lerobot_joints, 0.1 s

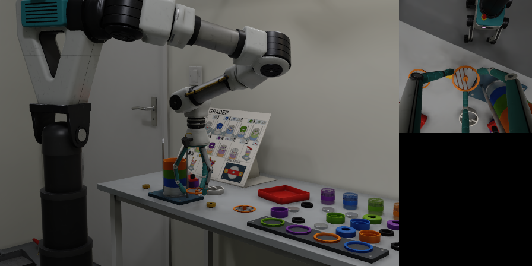R joints 72 50 -110 122 60 -69 16, 431 -179 855, 0 0 -100, 44 90 0, 67, tips 0 -40 199, 35 20 199, -35 20 199. Torso joints 496. Base. Camera -1041 -951 1283, 88 45 -14, 46 -89 -1
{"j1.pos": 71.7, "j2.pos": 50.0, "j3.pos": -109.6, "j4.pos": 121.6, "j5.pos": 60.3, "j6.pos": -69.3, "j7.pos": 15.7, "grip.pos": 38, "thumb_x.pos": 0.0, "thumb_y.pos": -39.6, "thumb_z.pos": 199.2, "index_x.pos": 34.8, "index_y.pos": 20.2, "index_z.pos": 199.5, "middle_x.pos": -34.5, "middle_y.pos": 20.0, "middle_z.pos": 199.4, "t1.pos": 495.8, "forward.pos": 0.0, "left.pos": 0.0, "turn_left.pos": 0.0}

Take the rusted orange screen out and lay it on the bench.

{"j1.pos": 77.1, "j2.pos": 52.7, "j3.pos": -105.8, "j4.pos": 125.4, "j5.pos": 67.5, "j6.pos": -74.2, "j7.pos": 18.5, "grip.pos": 30, "thumb_x.pos": 0.0, "thumb_y.pos": -33.7, "thumb_z.pos": 198.6, "index_x.pos": 26.3, "index_y.pos": 15.6, "index_z.pos": 197.8, "middle_x.pos": -26.4, "middle_y.pos": 15.5, "middle_z.pos": 197.9, "t1.pos": 496.5, "forward.pos": 0.0, "left.pos": 0.0, "turn_left.pos": 0.0}
